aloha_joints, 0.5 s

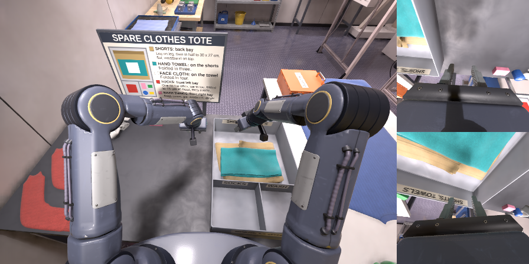R joints -9 42 -18 90 11 24 -41, 616 -203 171, 43 18 -88, -42 91 -2, 41. L joints -14 52 13 86 -61 41 60, 597 20 170, 42 -2 -91, 5 100 0, 42. Torso joints 573. Base. Head 0 49. Camera 52 0 784, 66 0 -75, 0 -100 0
[-0.250, 0.901, 0.224, 1.499, -1.064, 0.719, 1.055, 0.38, -0.160, 0.725, -0.309, 1.567, 0.195, 0.421, -0.707, 0.37, 0.573, 0.000, 0.000, 0.000, 0.001, 0.850]

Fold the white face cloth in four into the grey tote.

[-0.249, 0.900, 0.224, 1.500, -1.064, 0.719, 1.056, 0.38, -0.160, 0.724, -0.310, 1.568, 0.195, 0.420, -0.707, 0.37, 0.573, 0.002, 0.007, 0.005, 0.002, 0.848]
